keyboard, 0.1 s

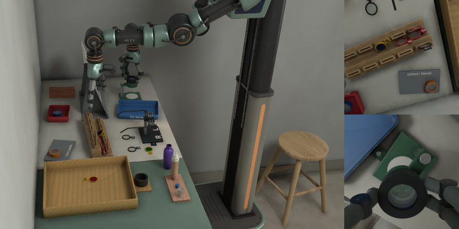R -140 952 1995, 0 100 0, -79 0 62, 47, tips 0 -32 145, 12 31 146, -12 32 146. L -248 829 1559, 0 100 0, -15 0 -99, 126, tips 0 75 145, 12 -74 147, -12 -74 147. Base. Camera 1065, 3 50 87, 100 -6 0

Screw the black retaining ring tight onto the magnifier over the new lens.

R> e12 x15 thumb 0 -1 0 middle 0 1 0
